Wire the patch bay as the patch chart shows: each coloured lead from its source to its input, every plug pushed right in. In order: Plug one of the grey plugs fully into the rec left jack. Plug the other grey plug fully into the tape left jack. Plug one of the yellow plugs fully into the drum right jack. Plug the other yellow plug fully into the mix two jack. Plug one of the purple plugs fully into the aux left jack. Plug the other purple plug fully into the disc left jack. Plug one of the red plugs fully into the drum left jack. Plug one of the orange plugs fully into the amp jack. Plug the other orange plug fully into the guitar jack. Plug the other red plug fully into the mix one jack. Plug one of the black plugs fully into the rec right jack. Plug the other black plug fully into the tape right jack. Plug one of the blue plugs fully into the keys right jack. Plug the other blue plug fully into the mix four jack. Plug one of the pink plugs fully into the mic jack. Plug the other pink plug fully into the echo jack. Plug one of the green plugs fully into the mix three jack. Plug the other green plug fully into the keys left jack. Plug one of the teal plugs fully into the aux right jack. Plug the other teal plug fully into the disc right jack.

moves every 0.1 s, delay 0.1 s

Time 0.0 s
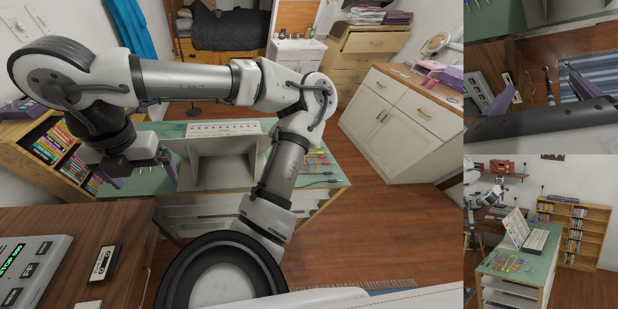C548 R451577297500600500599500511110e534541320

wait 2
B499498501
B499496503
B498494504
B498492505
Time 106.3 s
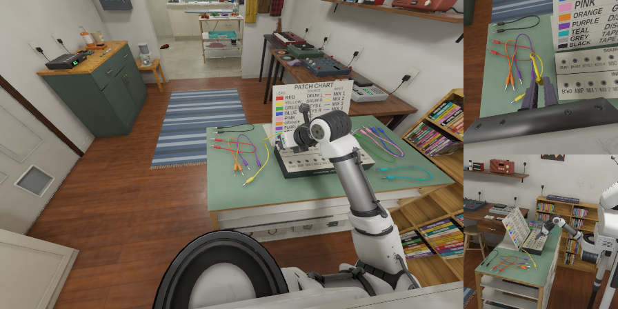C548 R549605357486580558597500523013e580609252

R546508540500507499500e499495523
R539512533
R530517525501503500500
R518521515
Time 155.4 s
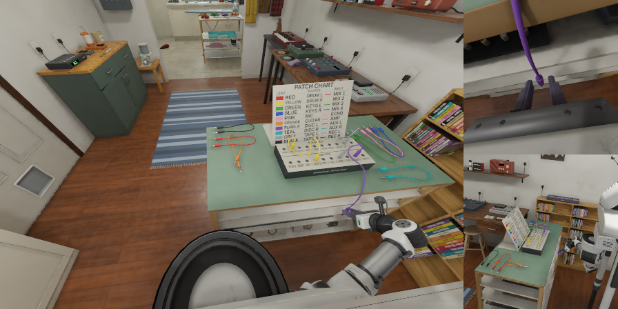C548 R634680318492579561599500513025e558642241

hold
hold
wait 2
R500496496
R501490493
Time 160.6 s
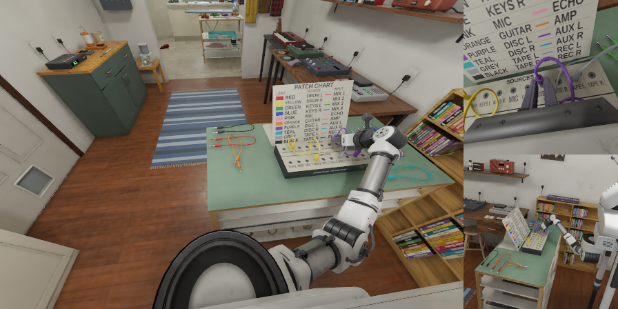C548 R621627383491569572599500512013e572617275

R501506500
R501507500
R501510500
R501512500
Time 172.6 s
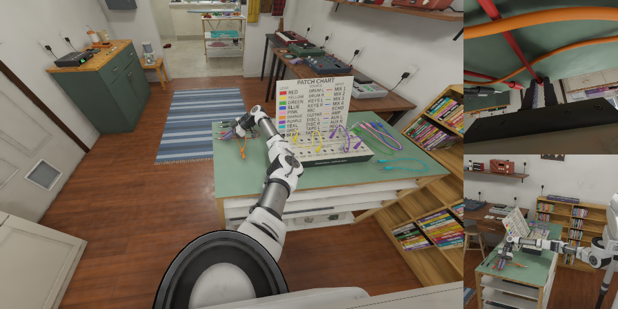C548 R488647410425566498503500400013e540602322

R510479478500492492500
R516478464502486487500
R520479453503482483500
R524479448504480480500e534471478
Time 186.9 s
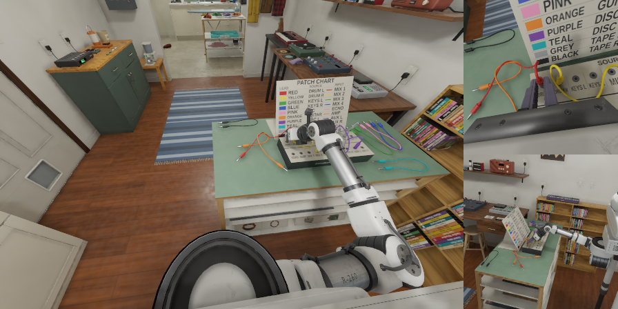C548 R570627391492572568599500512013e581602263

R500509501
R499508501
R499510501
R500512501
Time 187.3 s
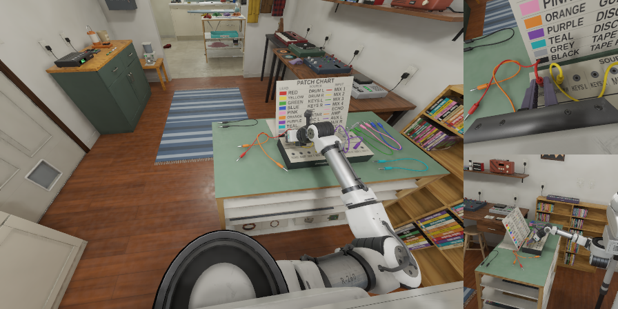C548 R570629391492572569599500512013e581604262

R500513500
R500514500
R500512500
R500509500
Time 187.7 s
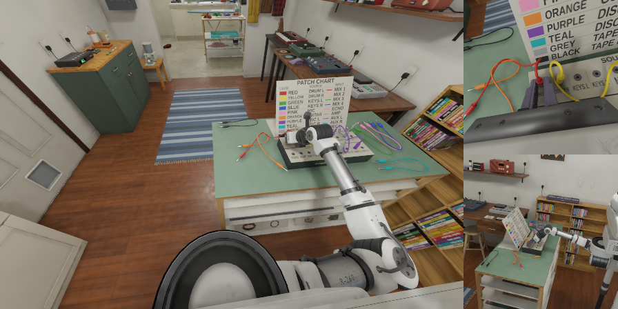C548 R570631391492572569599499512013e581605262

hold
hold
R499503500499500500500e501497500
R499500500500500500510e502495499
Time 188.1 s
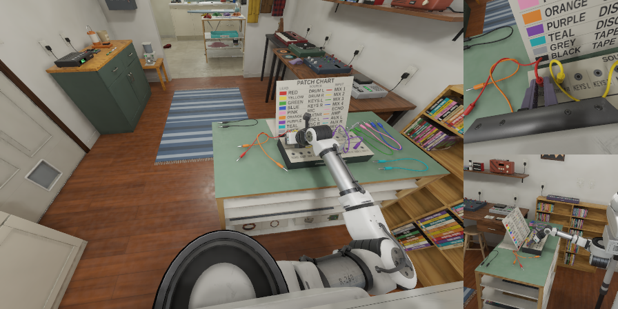C548 R570631391492572569599499512013e581605262

R499499500500500500508e501497500
hold
hold
hold
hold
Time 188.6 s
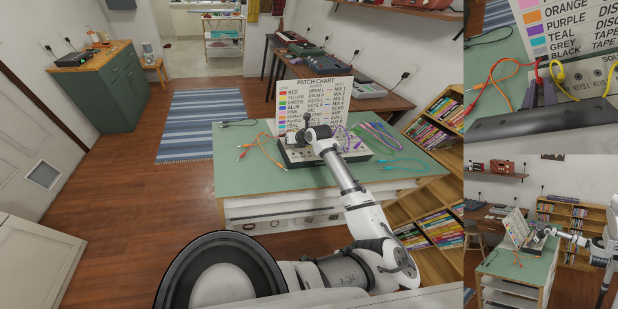C548 R569631390492572569599499512013e581604261

hold
R500499500
hold
R501497497
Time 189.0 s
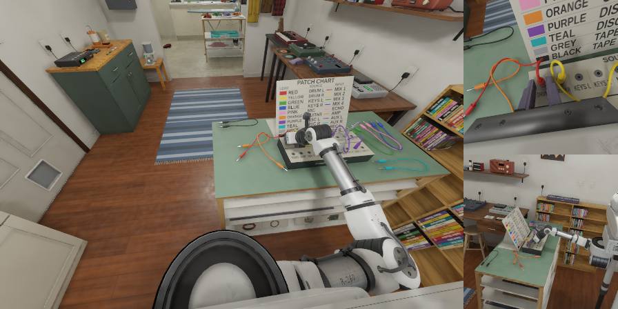C548 R569631391492572569599499512021e581604262

R501491492
R502481484
R503471478
R504462471499499500500e507482479
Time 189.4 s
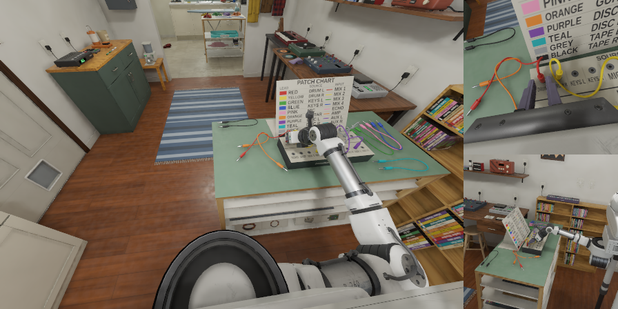C548 R570625386492572569599499512021e582603259

R503456469497498500509e508474479
R500451474493495499500e508463491
R496448483489492498500e506455510
R488449493483488497500
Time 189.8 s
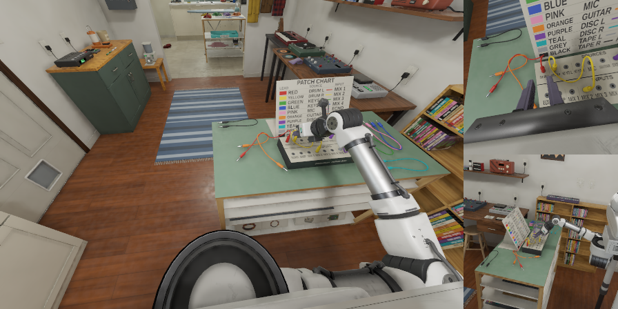C548 R570603374489577562598499518030e585587253

R479453499479485495500
R469465500477484493500e489442550
R464482499477485491500e484451548
R467506497477486490500e483468542
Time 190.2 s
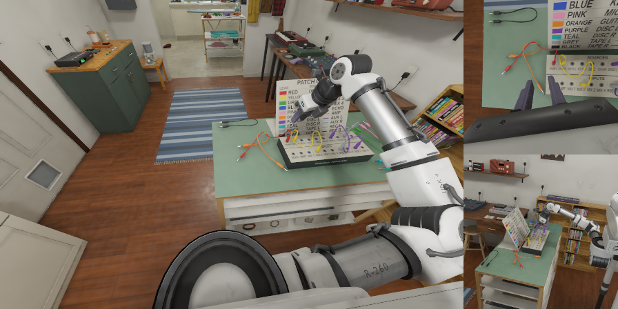C548 R560589373486592536593500537030e583570267

R474526496477487489500
R483540495477488487500
R489546495478489486500e481491537
R495548495478490485500e479487534
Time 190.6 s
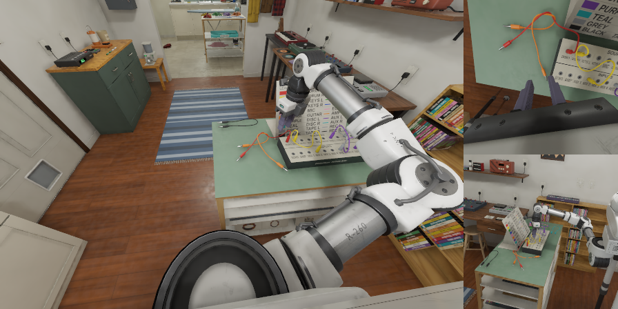C548 R550601372499600502585500553030e576561284

R499546496479490484500e477492535
R500545497479490483500e472494539
R501543497479491482500e467494540
R502538497481492483500e466498539
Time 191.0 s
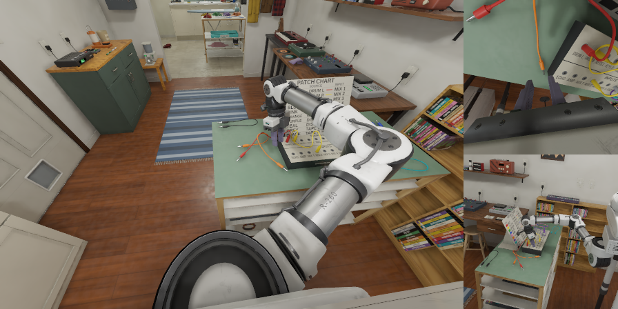C548 R550621370524593472576500565030e566558299

R502535498484493484500e470507533
R501527499489495488500e476507525
R501518499493497492500e481501517
R501508499496498496500
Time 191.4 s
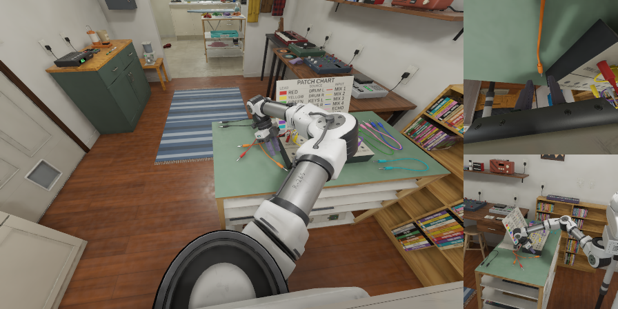C548 R550635369545578456570500572030e552558315

hold
hold
hold
R502503498501502500500
R504507496501503500500
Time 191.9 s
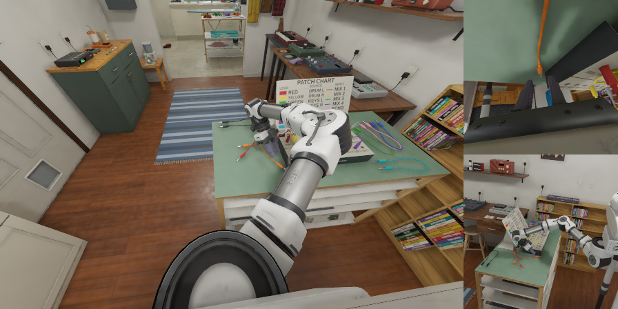C548 R551635369546576455569500572030e551559316

R508513492500505500500
R511518489500506500500
R511520489500505500500
R509519490500503500500
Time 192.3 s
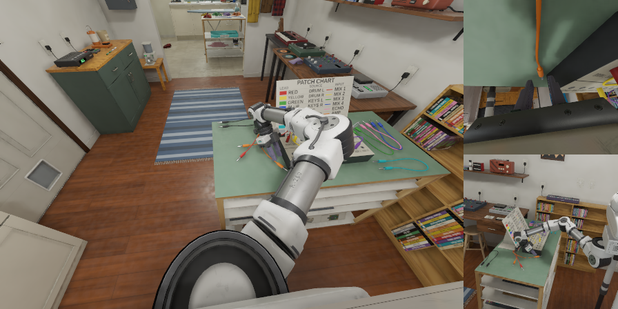C548 R554640366544577453574500568030e554561314

R507516493500502500500
R505512495
R502507497e500501501
R501504498
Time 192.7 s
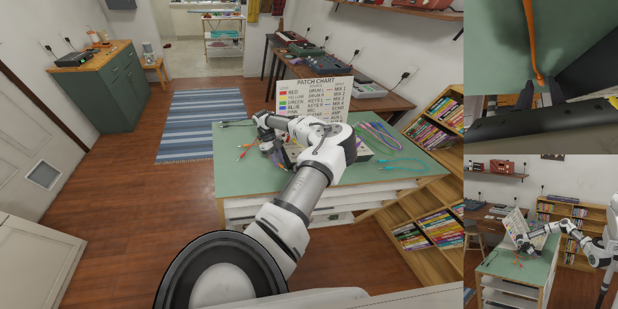C548 R557647362542577451576500565030e556565313

hold
R500501500
R500501500500500500470
hold
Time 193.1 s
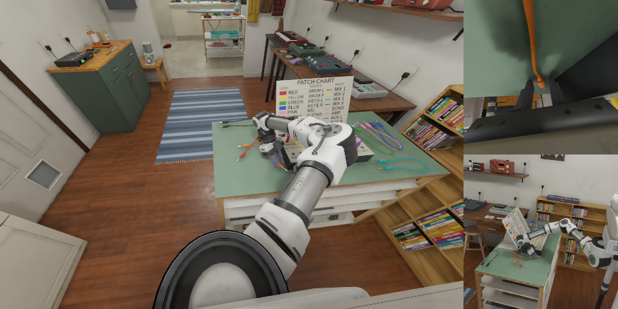C548 R557648362542577451576500565030e556565313

hold
hold
hold
hold
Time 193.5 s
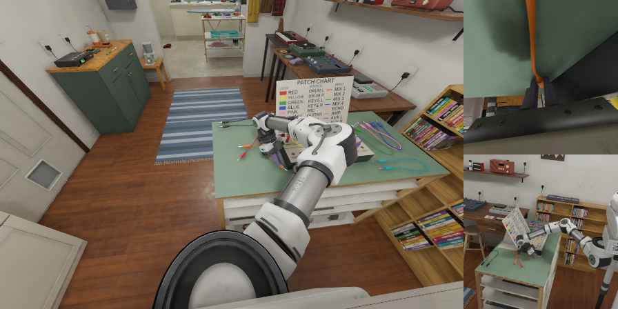C548 R557648362542577452576500565013e556565313

hold
hold
R500496500
R499490500
R495479499502501502500
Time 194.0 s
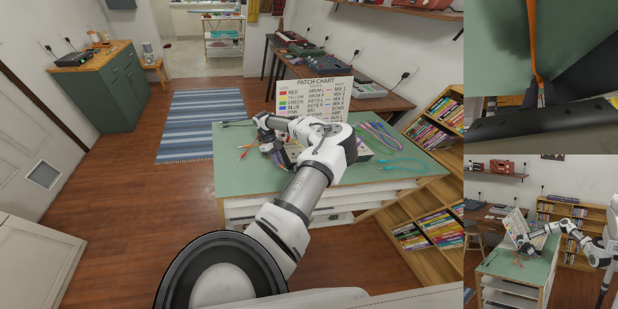C548 R557647362542577451576500565013e556565313

R489471498504501504500
R482465496507501506500e509472482
R475463494510502509500e511470478
R472461493511502510500e512471474
